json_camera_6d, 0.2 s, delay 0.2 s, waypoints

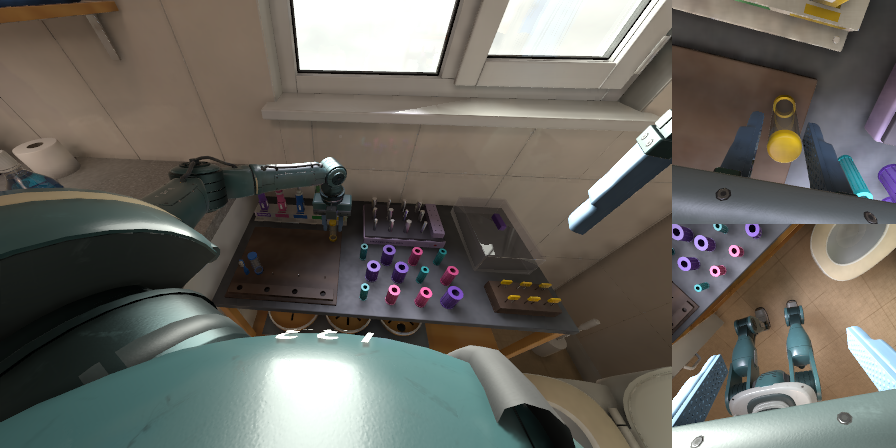R 267 17 172, 0 69 73, 85 39 -36, 110. L -11 8 734, 0 69 73, 100 5 -5, 37. Base. Head 32 47. Camera 605, 0 -68 -73
{"right": {"position": [0.267, 0.017, 0.172], "rotation": [0.529, -0.618, 0.581, 0.848, 0.386, -0.363], "gripper": 0.110}, "left": {"position": [-0.011, 0.008, 0.734], "rotation": [0.073, -0.726, 0.684, 0.997, 0.055, -0.049], "gripper": 0.037}, "base": [0.000, 0.000, 0.000], "head": [0.558, 0.816]}

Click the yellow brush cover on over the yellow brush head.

{"right": {"position": [0.267, 0.017, 0.172], "rotation": [0.529, -0.618, 0.581, 0.848, 0.386, -0.362], "gripper": 0.110}, "left": {"position": [-0.011, 0.014, 0.740], "rotation": [0.076, -0.730, 0.679, 0.997, 0.053, -0.055], "gripper": 0.038}, "base": [0.000, 0.000, 0.000], "head": [0.545, 0.809]}
